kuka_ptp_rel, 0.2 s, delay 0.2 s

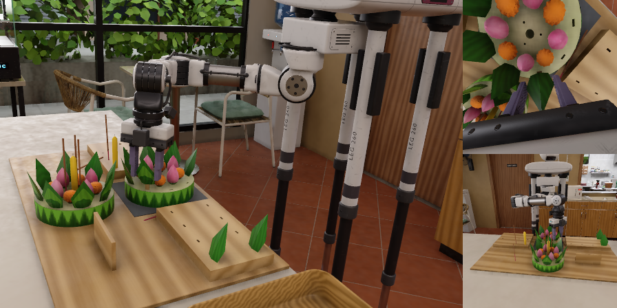R joints 41 90 -83 104 -90 96 -162, 739 90 96, 4 1 -100, -69 72 -2, 48. Torso joints 629. Base. Camera 1108 1036 517, -50 -79 -34, -85 52 6

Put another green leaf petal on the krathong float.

PTP_REL {A1 0.03, A2 -0.36, A3 -0.51, A4 0.05, A5 -0.46, A6 -0.41, A7 -0.01}
GRIP(38.0)
